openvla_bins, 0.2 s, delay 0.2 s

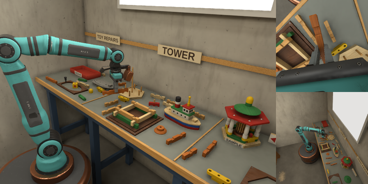R -144 -14 1309, -4 92 40, -40 -38 83, 15. Base. Camera 636, 4 -92 -40

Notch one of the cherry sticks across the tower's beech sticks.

149 141 106 129 106 118 0 128 128 128
